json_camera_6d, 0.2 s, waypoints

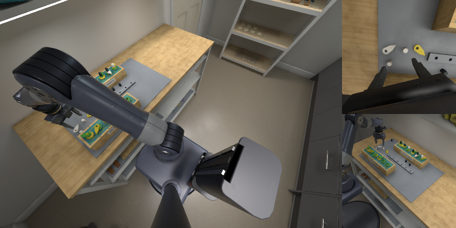R -537 37 638, 1 47 88, 21 -86 46, 71. Base. Camera 674, 0 -47 -88
{"arm": {"position": [-0.537, 0.037, 0.638], "rotation": [-0.978, -0.182, 0.104, 0.210, -0.865, 0.457], "gripper": 0.071}, "base": [0.000, 0.000, 0.000]}

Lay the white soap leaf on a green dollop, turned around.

{"arm": {"position": [-0.572, 0.061, 0.660], "rotation": [-1.000, -0.002, 0.001, 0.002, -0.880, 0.475], "gripper": 0.071}, "base": [0.000, 0.000, 0.000]}
